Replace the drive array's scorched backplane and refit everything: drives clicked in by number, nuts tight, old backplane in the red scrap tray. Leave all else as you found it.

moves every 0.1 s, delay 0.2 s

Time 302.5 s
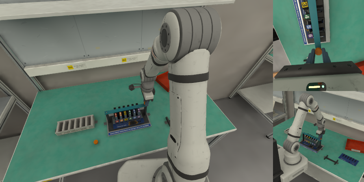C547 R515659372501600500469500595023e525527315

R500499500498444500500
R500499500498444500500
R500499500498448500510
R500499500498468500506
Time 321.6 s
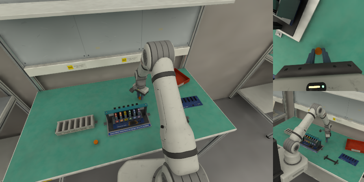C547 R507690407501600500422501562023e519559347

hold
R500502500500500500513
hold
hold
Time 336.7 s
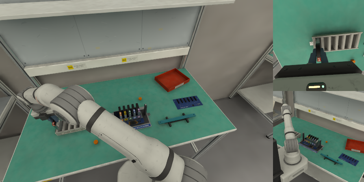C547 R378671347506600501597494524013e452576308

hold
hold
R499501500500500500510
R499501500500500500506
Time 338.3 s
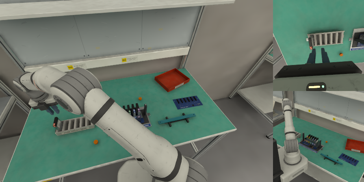C547 R390649349504600500597496524019e462559306

R552499509
R552499508500500500500
R551500508
R551500509500500500500
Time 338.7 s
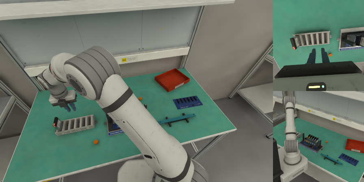C547 R412648353504600500597496524019e475544306

R552500509500500501500
R552499508
R551499508
R551500509500500500500
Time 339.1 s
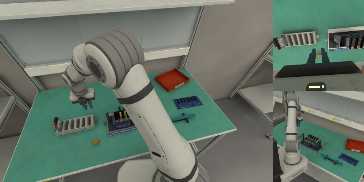C547 R435648356502600500597498524019e488535306

R551500509
R552500508500500500500
R548507508
R542519507500500500500
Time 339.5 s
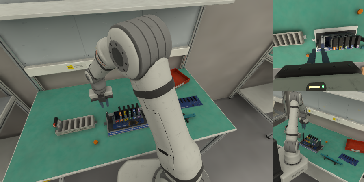C547 R457648360501600500597499524019e500529305

R530527505
R516528503
R505520501500500500500
R501510500
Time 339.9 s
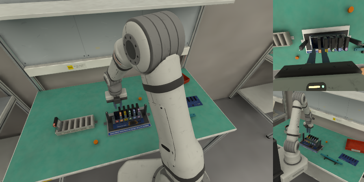C547 R473657362501600500597499524019e507528309

hold
hold
R499499500
hold
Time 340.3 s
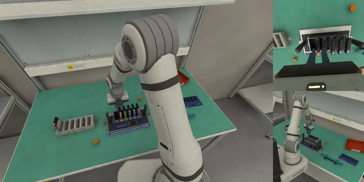C547 R474661362501600500597499524019e506530312

hold
R500499500
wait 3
R500506500
R500512499
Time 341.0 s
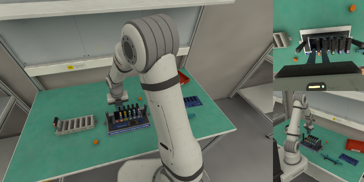C547 R474660362501600500597499524019e506530312

R500518499
R500519500
R500513500
hold
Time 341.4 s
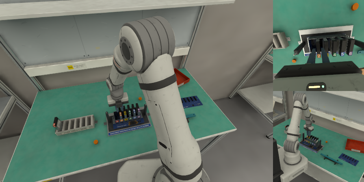C547 R474665362501600500597499524019e504532314

hold
R500499500500500500481
hold
hold
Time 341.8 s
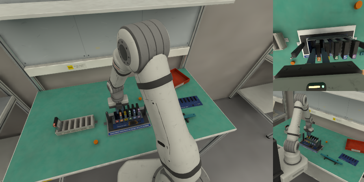C547 R474668362501600500597499524019e503534316

hold
R500499499
R500493499
R500486499
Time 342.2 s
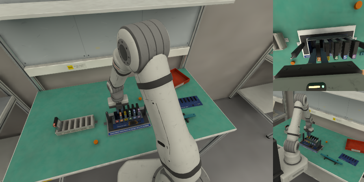C547 R474668362501600500597499524013e503534316

R500480499
R500479500
R500474500
R500467500
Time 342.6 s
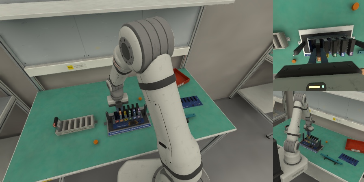C547 R474663362501600500597499524013e505531314

R500456499
R497450499
R485452497
R471462495
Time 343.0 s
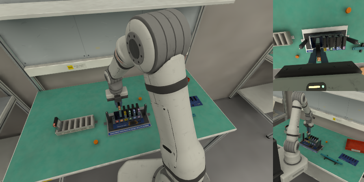C547 R474649362501600500597499524013e510526305

R457481493500500499500
R450499492
R447509492
R447512492500500500500
